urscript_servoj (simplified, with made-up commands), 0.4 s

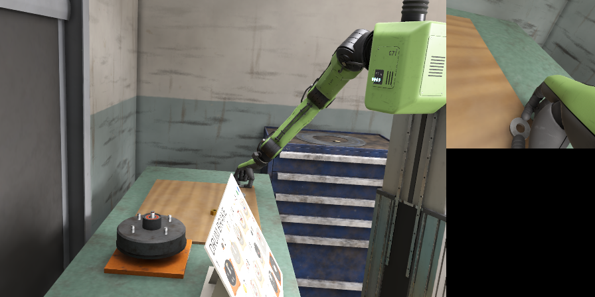R joints -42 54 70 -24 120, 168 -635 827, 17 4 -99, 21 -98 0, 13, tips 17 27 107, 17 65 107, 6 44 68, -10 40 61. Torso joints 868. Base. Camera 1046 830 1380, -46 -86 -22, -89 45 6
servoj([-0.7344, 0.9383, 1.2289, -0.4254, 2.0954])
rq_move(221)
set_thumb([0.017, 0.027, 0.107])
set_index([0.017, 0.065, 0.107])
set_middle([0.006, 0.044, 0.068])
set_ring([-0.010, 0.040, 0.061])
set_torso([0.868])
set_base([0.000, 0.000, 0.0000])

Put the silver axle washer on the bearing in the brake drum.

servoj([-0.8019, 1.0014, 1.3175, -0.5173, 2.1991])
rq_move(255)
set_thumb([0.018, 0.033, 0.104])
set_index([0.019, 0.058, 0.104])
set_middle([0.006, 0.044, 0.065])
set_ring([-0.010, 0.042, 0.057])
set_base([0.000, 0.000, 0.0005])
